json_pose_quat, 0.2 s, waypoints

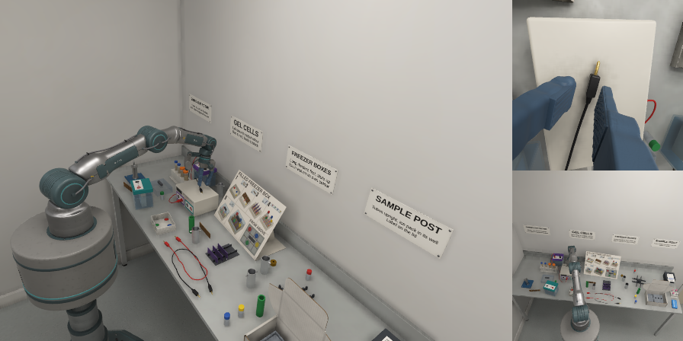R 707 228 1003, -19 -5 -98, -96 24 17, 25. Base. Camera -20 -1203 1920, 55 70 -45, 81 -58 8
{"arm": {"position": [0.707, 0.228, 1.003], "rotation": [0.090, 0.615, -0.783, -0.037], "gripper": 0.025}, "base": [0.000, 0.000, 0.000]}

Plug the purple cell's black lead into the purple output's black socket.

{"arm": {"position": [0.702, 0.228, 0.983], "rotation": [0.090, 0.616, -0.781, -0.040]}}
